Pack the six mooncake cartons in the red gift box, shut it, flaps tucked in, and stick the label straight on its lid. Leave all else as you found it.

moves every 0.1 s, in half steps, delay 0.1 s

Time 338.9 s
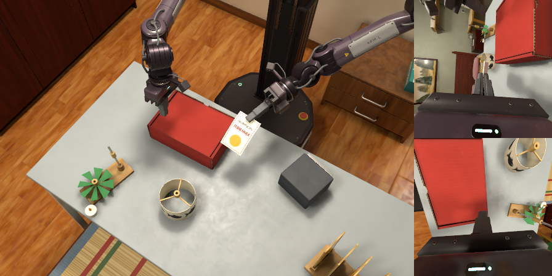C560 R464764423497598478450479416000e488703520 L525756412422533447521594527000e645693461

L415514549500492500500
L415516549500490500500
L415516549500490500500
L415518549500492500500
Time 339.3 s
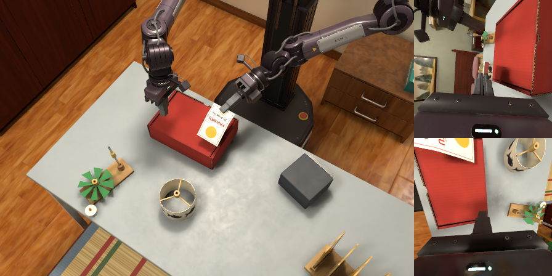C560 R464764423497597478450479416000e488703521 L506759423426533442519594529000e630705468

L421516545500492500500
L439512537500494500500
L461508525500496500500
L482504513
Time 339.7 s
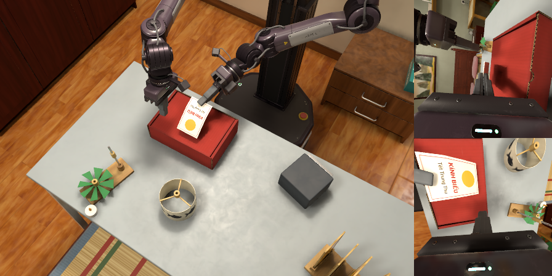C560 R463764423497597478450479416000e488703521 L490762431429533438517594529000e612712477

hold
hold
hold
hold
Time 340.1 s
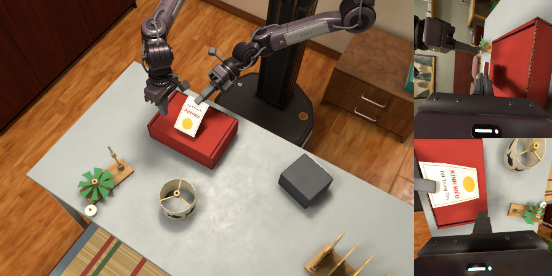C560 R464764423497597478450479416000e488703521 L489763432429533438517594530000e609713478

R502498501 L502498501
L504498500
hold
hold
hold
